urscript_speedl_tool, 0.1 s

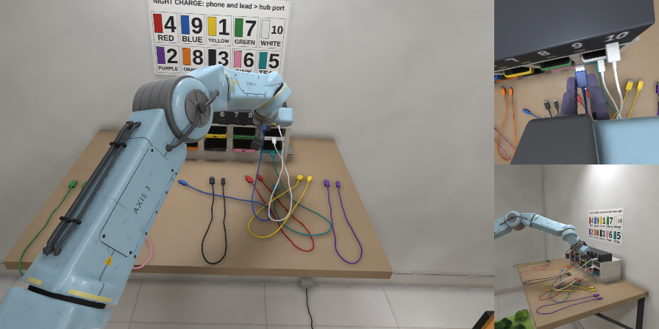R 66 455 867, -1 79 62, 100 1 1, 15. Camera 609, 3 56 83, 100 -5 0

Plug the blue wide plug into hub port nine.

speedl(in_tool([0.040, 0.009, 0.038, 0.00, 0.00, 0.00]), a=5)
rq_move(255)
